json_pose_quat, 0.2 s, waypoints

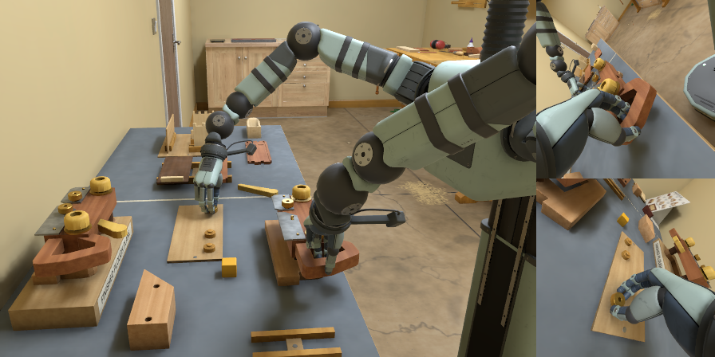R 567 -265 882, 0 0 -100, 50 87 0, 20, tips 12 23 105, 20 56 106, 5 54 106, -8 34 55. L 419 116 936, 0 1 -100, 9 100 1, 18, tips 12 -24 104, 20 -56 106, 4 -53 105, -8 -36 47. Base. Camera 675 746 1357, -22 -90 -37, -97 24 0
{"right": {"position": [0.567, -0.265, 0.882], "rotation": [0.003, 0.258, 0.966, -0.001], "gripper": 0.020, "thumb": [0.012, 0.023, 0.105], "index": [0.020, 0.056, 0.106], "middle": [0.005, 0.054, 0.106], "ring": [-0.008, 0.034, 0.055]}, "left": {"position": [0.419, 0.116, 0.936], "rotation": [0.000, 0.044, 0.999, 0.003], "gripper": 0.018, "thumb": [0.012, -0.024, 0.104], "index": [0.020, -0.056, 0.106], "middle": [0.004, -0.053, 0.105], "ring": [-0.008, -0.036, 0.047]}, "base": [0.000, 0.000, 0.000]}

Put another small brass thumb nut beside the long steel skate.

{"right": {"rotation": [0.003, 0.254, 0.967, 0.003], "gripper": 0.003, "thumb": [0.014, 0.040, 0.099], "index": [0.019, 0.048, 0.103], "middle": [0.005, 0.046, 0.103], "ring": [-0.008, 0.034, 0.052]}, "left": {"position": [0.419, 0.117, 0.936], "rotation": [-0.003, 0.052, 0.999, 0.001], "gripper": 0.004, "thumb": [0.012, -0.046, 0.096], "index": [0.020, -0.046, 0.102], "middle": [0.005, -0.042, 0.100]}}
